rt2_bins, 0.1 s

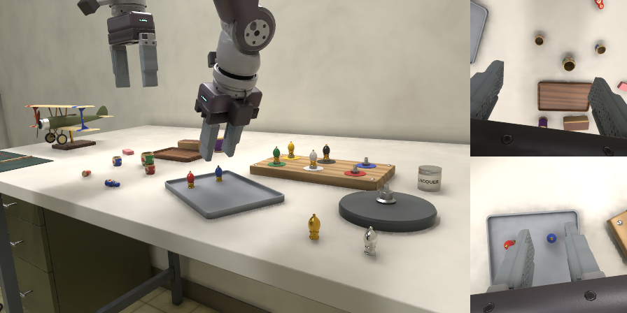R 525 48 63, 9 46 -88, 98 -18 1, 36. L 485 234 188, 0 0 -100, 0 100 0, 94. Camera 103 -427 188, 68 70 -21, 71 -71 -4

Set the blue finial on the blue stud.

0 128 128 128 128 128 128 158 128 128 128 128 128 128 0
